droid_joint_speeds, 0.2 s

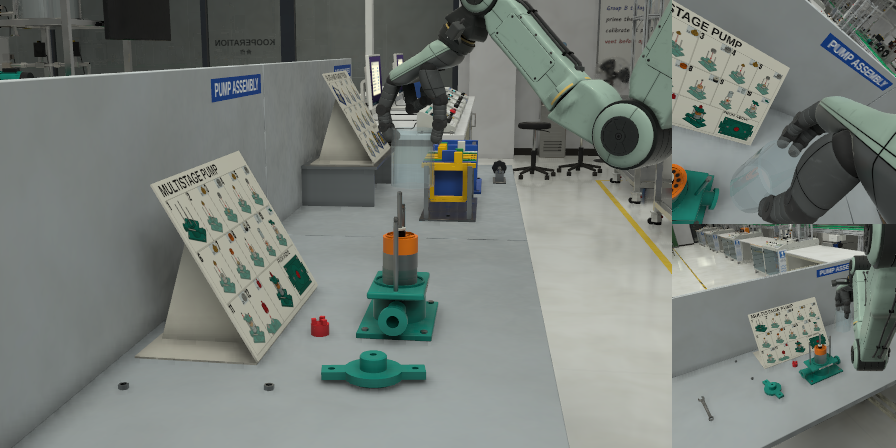R joints 35 20 115 8 -98 -9, 565 -284 306, 1 -1 -100, 93 -38 1, 67, tips 20 12 149, 31 99 150, 8 98 150, -13 51 67. Torso joints 828. Base. Camera 435 1216 448, 17 -96 -20, -98 -17 -1

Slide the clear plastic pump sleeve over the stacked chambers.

[-0.31, -0.05, 0.49, -0.13, -0.40, 0.18, 0.54, 0.000, 0.000, 0.000, 0.000, 0.000, 0.000, 0.000, 0.000, 0.000, 0.000, 0.000, 0.000, 0.000, 0.000, 0.000, 0.00]
